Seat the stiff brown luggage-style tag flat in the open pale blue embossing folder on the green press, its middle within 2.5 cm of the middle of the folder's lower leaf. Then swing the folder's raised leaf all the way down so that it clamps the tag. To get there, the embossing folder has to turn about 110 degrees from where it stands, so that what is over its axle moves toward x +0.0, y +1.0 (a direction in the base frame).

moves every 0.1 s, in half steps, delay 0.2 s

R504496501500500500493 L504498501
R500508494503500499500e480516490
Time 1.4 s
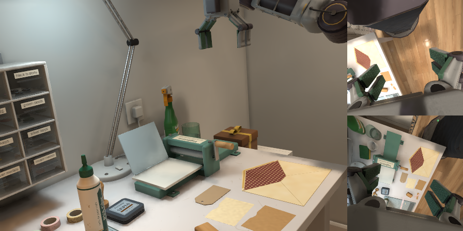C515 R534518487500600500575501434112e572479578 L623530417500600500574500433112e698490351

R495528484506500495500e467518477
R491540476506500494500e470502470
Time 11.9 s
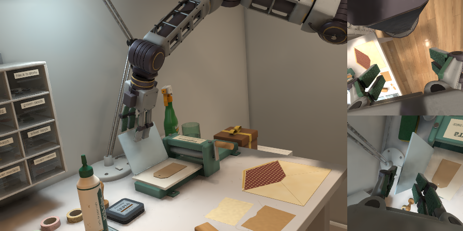C515 R465572487471592526570539440046e549475534 L623530417500600500574500433112e698490351

R536480471501500504500
R547484464505500506491
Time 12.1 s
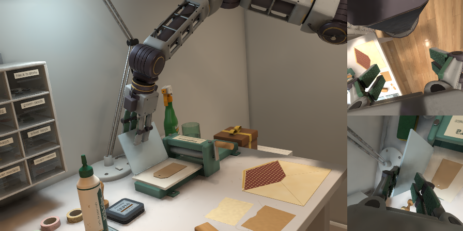C515 R467572485470592526570539440035e550474534 L623530417500600500574500433112e698490351

R550490459508500509500
R551500457511500512500
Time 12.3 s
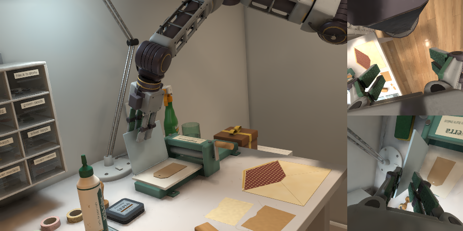C515 R471570481468591527569542441026e551471532 L624530417500600500574500433112e698490351

R553512458512500514500e494500458
R553526458514500517500e484522464
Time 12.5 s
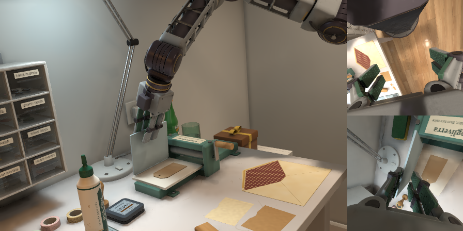C515 R478571475463587532566549443026e552468527 L624530417500600500574500433112e698490351

R550536459516500517500e481534454
R547546462516500517500e479542447
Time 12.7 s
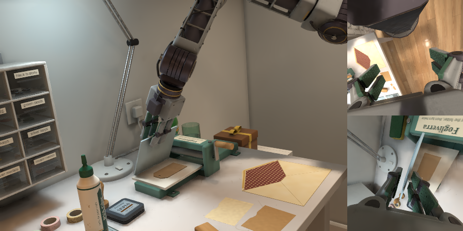C515 R483574471459584536563555445026e550470524 L624530417500600500574500433112e698489351

R542552467515500519500e479548441
R533550475514500517500e487540435
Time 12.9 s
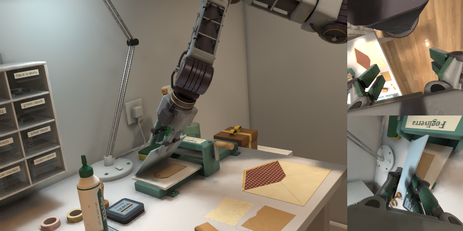C515 R488579467453578541560562449026e548474519 L624530417500600500574500433112e697490351

R524548482511500512500e491536441
R519536487506500508500e490536464
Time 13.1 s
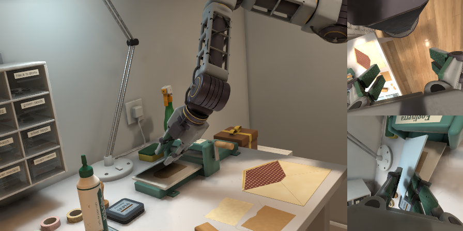C515 R492587463447572546554570453026e546479512 L623531417500600500574500433112e698490351

R516524490e492528485
R513516493e495522490
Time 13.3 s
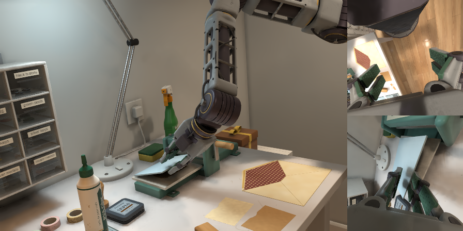C515 R493590462446570547553572455026e545482508 L623530417500600500574500433112e698489351

R513510493e497516489
R516502490
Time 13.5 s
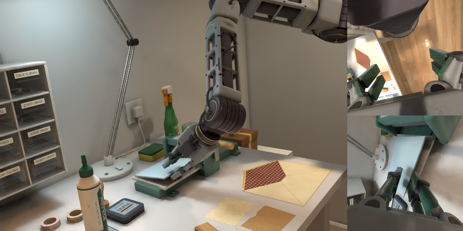C515 R494593461446570547553572454026e545485507 L624530417500600500574500433112e697490351

R520492483
R519490485
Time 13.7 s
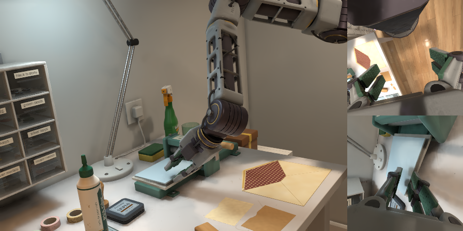C515 R496594460446570547553572454026e545485506 L623530417500600500574500433112e698490351

R511492493
hold
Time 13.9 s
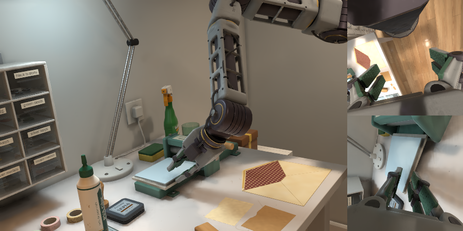C515 R498593458446570547553572455026e545485505 L624530417500600500574500433112e698490351

hold
hold
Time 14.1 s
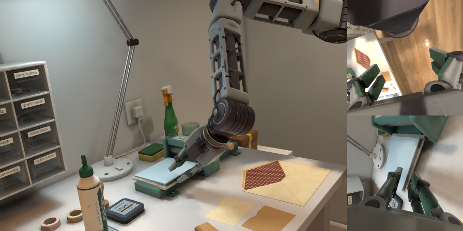C515 R498593458446570547553572455026e545485505 L624530417500600500574500433112e697490351

hold
R518472483492500491500
R533446466486500483540
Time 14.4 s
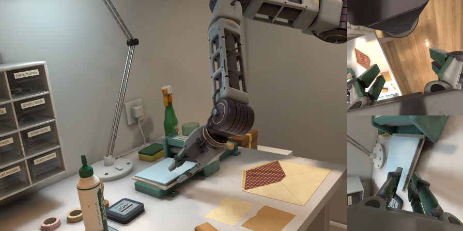C515 R498593458446570547553572454026e545485505 L623530417500600500574500433112e697490351

R534428458483500480500
R524424457483500480540
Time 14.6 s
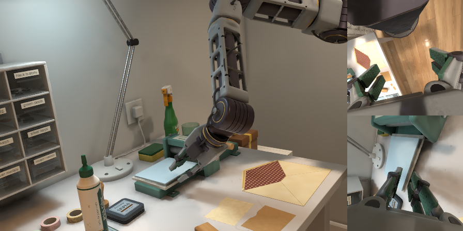C515 R500589455449574544556567452026e546482509 L623530417500600500574500433112e697490351

R514430462483500480540
R506444473484500483527
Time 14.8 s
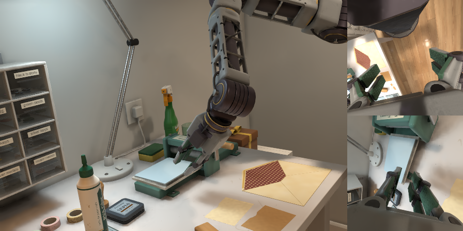C515 R503581451455580539561560448044e546479513 L624530417500600500574500433112e698490351

R502466486491500489500
R503486497
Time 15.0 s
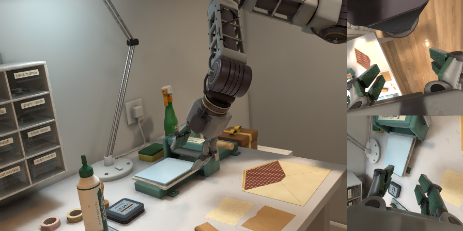C515 R504574447461586534565552444080e547478516 L624530417500600500574500433112e697490351

hold
hold
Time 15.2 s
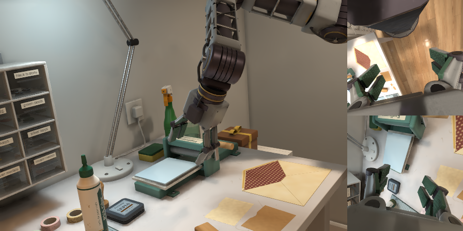C515 R504572446464588531567548443080e547477517 L623530417500600500574500433112e697490351

hold
hold
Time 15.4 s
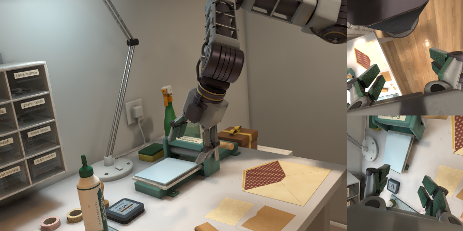C515 R504572446464588532567548443080e547477517 L623530417500600500574500433112e698490351

hold
hold
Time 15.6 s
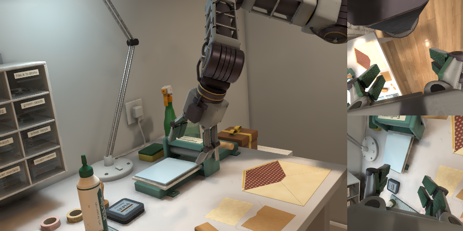C515 R504572446464588532567548443080e547477517 L624530417500600500574500433112e698490351

hold
hold
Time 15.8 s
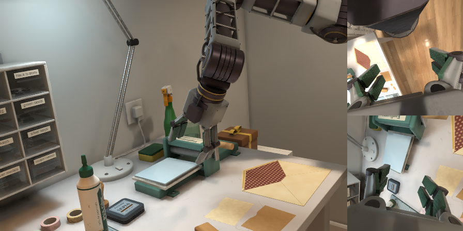C515 R504572446464588532567548443080e547477517 L624530417500600500574500433112e698490351

hold
hold
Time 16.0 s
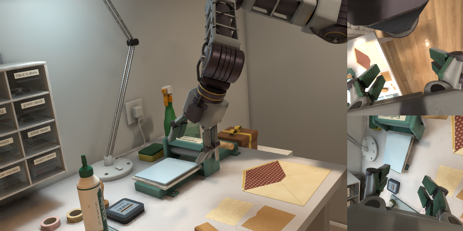C515 R504572446464588532567548443080e547477517 L623530417500600500574500433112e698490351

hold
hold
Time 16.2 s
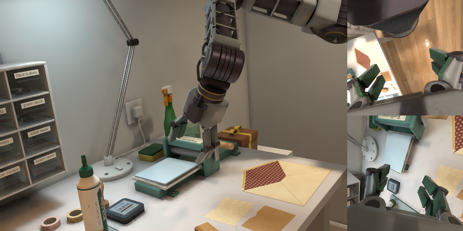C515 R504572446464588532567548443080e547477517 L624530417500600500574500433112e698490351

done
